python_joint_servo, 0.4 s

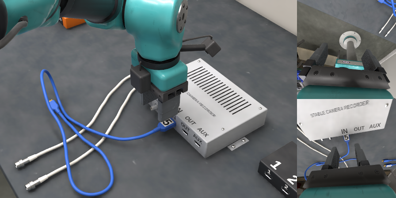R joints -10 58 71 -24 57 35, 770 -155 82, 1 0 -100, -18 -98 0, 44. L joints -18 21 115 -24 53 34, 530 191 245, 0 0 -100, 0 -100 0, 94. Camera 346 -564 618, 52 54 -67, 71 -71 -2
right.servo_j([-0.182, 1.007, 1.235, -0.410, 0.999, 0.603])
right.gripper.move(0.044)
left.servo_j([-0.308, 0.368, 2.005, -0.422, 0.923, 0.590])
left.gripper.move(0.094)

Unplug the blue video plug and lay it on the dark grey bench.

right.servo_j([-0.177, 1.015, 1.235, -0.413, 0.991, 0.602])
right.gripper.move(0.038)
